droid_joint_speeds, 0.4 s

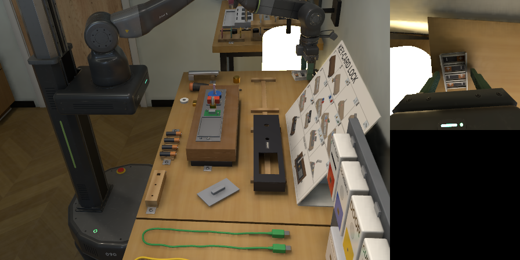R joints -17 80 25 0 75 9, 798 159 20, 0 0 -100, 14 -99 0, 75. Torso joints 486. Camera 584 -1263 721, -14 81 -56, 99 12 -8

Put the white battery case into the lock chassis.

[0.00, 0.00, -0.01, 0.00, 0.01, 0.00, 0.50, 0.000]
